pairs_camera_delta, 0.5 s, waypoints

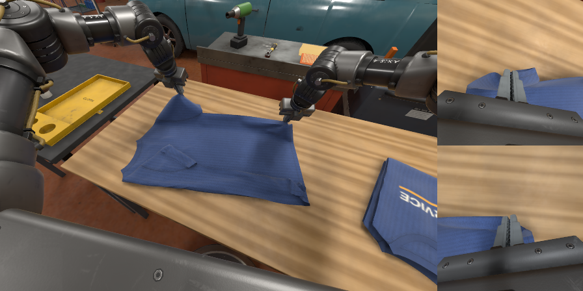R 286 -111 692, 4 28 96, 99 8 -7, 3. L -164 -234 702, 11 28 95, 95 24 -18, 3. Base. Head 12 52. Camera 560, 0 -62 -78

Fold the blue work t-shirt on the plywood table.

R: position x=-5 y=+25 z=-35 rotation rx=+2.8 ry=+0.3 rz=+0.4 grip=-1 | L: position x=-10 y=+43 z=-63 rotation rx=-1.1 ry=-4.0 rz=-5.3 grip=-3 | head pan=-0.1 tilt=+0.0
